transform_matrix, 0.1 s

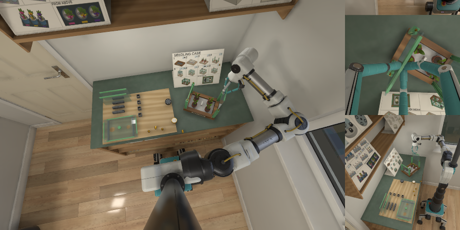R 448 -455 284, -8 2 -100, 50 87 -2, 2, tips 0 -8 196, 5 5 196, -5 5 195. Base. Camera 35 -21 1105, 36 -5 -93, -17 -99 -1
matrix: -0.862 0.500 -0.078 0.448 0.500 0.866 0.025 -0.455 0.080 -0.018 -0.997 0.284; gripper: 0.002; thumb: 0.000 -0.008 0.196; index: 0.005 0.005 0.196; middle: -0.005 0.005 0.195
base: 0.000 0.000 0.000

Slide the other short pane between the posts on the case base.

matrix: -0.864 0.501 -0.047 0.442 0.501 0.865 0.003 -0.451 0.042 -0.021 -0.999 0.248; thumb: 0.000 0.007 0.190; index: -0.004 -0.005 0.191; middle: 0.005 -0.006 0.190
